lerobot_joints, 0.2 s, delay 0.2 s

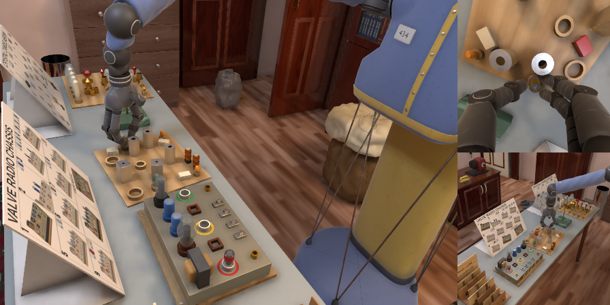R joints 102 36 -125 78 -65 15 102, 897 -367 53, 0 0 -100, 87 50 0, 22, tips 0 -23 177, 15 22 178, -15 22 178. Torso joints 692. Base. Camera 1089 616 651, -42 -72 -55, -89 46 8
{"j1.pos": 102.3, "j2.pos": 36.3, "j3.pos": -124.6, "j4.pos": 78.0, "j5.pos": -65.2, "j6.pos": 14.9, "j7.pos": 101.9, "grip.pos": 15, "thumb_x.pos": 0.0, "thumb_y.pos": -23.1, "thumb_z.pos": 176.7, "index_x.pos": 15.2, "index_y.pos": 21.9, "index_z.pos": 178.1, "middle_x.pos": -15.2, "middle_y.pos": 21.6, "middle_z.pos": 178.2, "t1.pos": 692.1, "forward.pos": 0.0, "left.pos": 0.0, "turn_left.pos": 0.0}

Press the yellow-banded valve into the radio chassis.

{"j1.pos": 102.3, "j2.pos": 36.3, "j3.pos": -124.6, "j4.pos": 78.0, "j5.pos": -65.2, "j6.pos": 14.9, "j7.pos": 101.9, "grip.pos": 8, "thumb_x.pos": 0.0, "thumb_y.pos": -18.1, "thumb_z.pos": 176.7, "index_x.pos": 15.2, "index_y.pos": 16.9, "index_z.pos": 178.1, "middle_x.pos": -15.2, "middle_y.pos": 16.6, "middle_z.pos": 178.2, "t1.pos": 692.1, "forward.pos": 0.0, "left.pos": 0.0, "turn_left.pos": 0.0}
